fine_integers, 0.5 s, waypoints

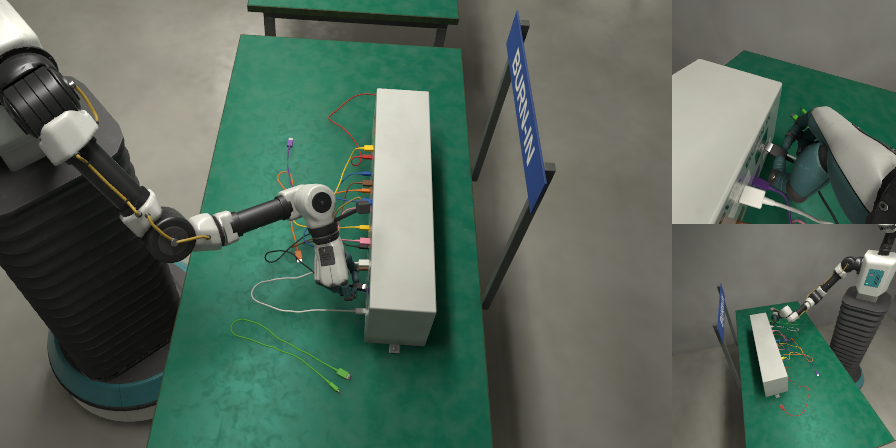R 375 -627 106, 32 -32 -89, -71 -70 0, 5, tips 21 32 107, 19 57 109, 6 46 63, -10 44 55, -22 42 51. Base. Camera -131 -1110 1344, 39 42 -82, 77 -64 3
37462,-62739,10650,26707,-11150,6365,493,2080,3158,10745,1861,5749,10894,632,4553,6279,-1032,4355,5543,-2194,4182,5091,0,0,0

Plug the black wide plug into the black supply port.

37516,-62979,10810,27213,-9335,6219,0,1950,3607,10349,2019,4843,10385,634,4551,6287,-989,4332,5563,-2142,4180,5124,-6,-2,-1
